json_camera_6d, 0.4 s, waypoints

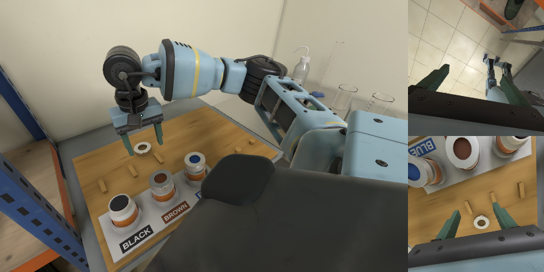R -158 24 507, 1 77 63, -85 34 -40, 70. L -331 303 -111, 0 77 64, 55 -53 64, 110. Base. Head -56 40. Camera 455, 0 -77 -64
{"right": {"position": [-0.158, 0.024, 0.507], "rotation": [0.520, 0.538, -0.664, -0.854, 0.338, -0.395], "gripper": 0.070}, "left": {"position": [-0.331, 0.303, -0.111], "rotation": [-0.832, -0.355, 0.426, 0.555, -0.531, 0.641], "gripper": 0.110}, "base": [0.000, 0.000, 0.000], "head": [-0.983, 0.693]}

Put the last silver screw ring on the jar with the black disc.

{"right": {"position": [-0.202, 0.011, 0.597], "rotation": [0.776, 0.393, -0.493, -0.630, 0.501, -0.593], "gripper": 0.070}, "left": {"position": [-0.331, 0.303, -0.111], "rotation": [-0.832, -0.354, 0.426, 0.555, -0.531, 0.640], "gripper": 0.110}, "base": [0.000, 0.000, 0.000], "head": [-0.982, 0.693]}
